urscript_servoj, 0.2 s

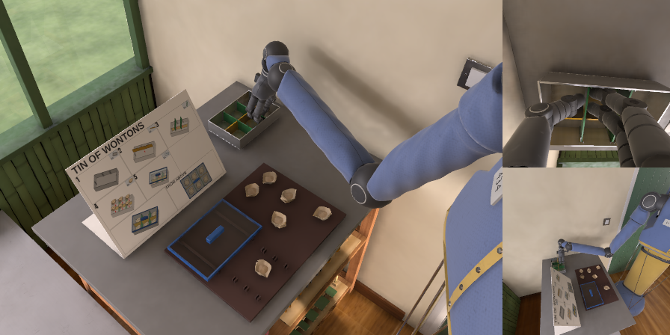R joints 19 13 43 83 21 -98 -130, 651 -773 44, 18 -1 -98, 43 90 7, 4, tips 0 -13 176, 15 13 178, -15 12 178. Torso joints 929. Base. Camera 417 464 1171, 14 -65 -74, -98 -21 0
servoj([0.3262, 0.2251, 0.7500, 1.4561, 0.3724, -1.7129, -2.2656])
rq_move(249)
set_thumb([0.000, -0.013, 0.176])
set_index([0.015, 0.013, 0.178])
set_middle([-0.015, 0.012, 0.178])
set_torso([0.929])
set_base([0.000, 0.000, 0.0000])

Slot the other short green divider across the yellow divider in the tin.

servoj([0.3257, 0.2253, 0.7505, 1.4576, 0.3721, -1.7142, -2.2659])
rq_move(235)
set_thumb([0.000, -0.018, 0.176])
set_index([0.015, 0.017, 0.178])
set_middle([-0.015, 0.016, 0.178])
